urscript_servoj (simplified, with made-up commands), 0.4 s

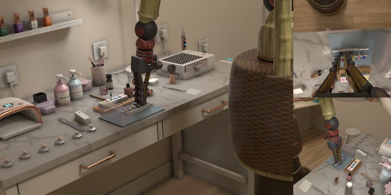R joints -1 39 19 107 4 6 11, 582 8 39, 16 1 -99, 24 97 5, 11. Torso joints 263. Camera -447 1439 676, 54 -77 -34, -83 -55 -7
servoj([-0.0092, 0.6760, 0.3311, 1.8591, 0.0631, 0.1126, 0.1916])
rq_move(234)
set_torso([0.263])

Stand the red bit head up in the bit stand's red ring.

servoj([-0.0092, 0.6758, 0.3314, 1.8589, 0.0663, 0.1125, 0.1879])
rq_move(255)
